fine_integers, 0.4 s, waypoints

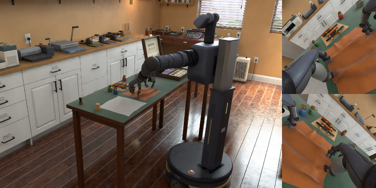R 422 211 813, 1 3 -100, 94 35 2, 30, tips 15 26 124, 23 70 125, 6 71 125, -10 40 66, -21 39 59. L 366 398 813, 2 -2 -100, -97 -22 -2, 32, tips 15 -24 124, 23 -71 125, 6 -71 125, -10 -40 66, -21 -39 59. Base. Camera -1050 1497 1510, 72 -59 -37, -62 -78 3
42225,21075,81274,-17807,-25750,-436,2961,1524,2593,12355,2339,7008,12493,612,7100,12467,-988,4039,6558,-2133,3932,5920,36632,39800,81293,24547,-19557,527,3230,1504,-2372,12449,2342,-7063,12518,594,-7142,12525,-969,-4014,6609,-2148,-3924,5946,0,0,0

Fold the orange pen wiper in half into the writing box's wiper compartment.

42219,21075,81261,-17805,-25751,-436,3173,1524,2293,12455,2340,7027,12562,613,7011,12520,-988,4039,6658,-2133,3932,6020,36627,39801,81280,24545,-19556,527,3279,1482,-2284,12469,2345,-7043,12546,595,-7086,12551,-949,-4008,6618,-2042,-3921,5967,-3,1,-5
